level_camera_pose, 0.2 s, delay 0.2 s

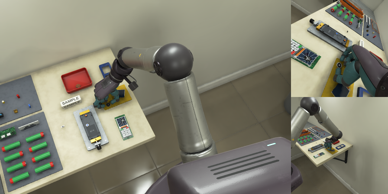R -117 1090 584, 6 99 -13, -90 0 -43, 12, tips 17 28 106, 17 66 108, 7 43 74, -10 41 66, -22 39 60. Base. Camera 1089, 3 87 50, 100 -3 0
R471772396506599487410500457012t500500500i500500500m500500500r500500500l500500500 B500500500

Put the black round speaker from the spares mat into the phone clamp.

R471773396506599487410500457003t500505500i501491500
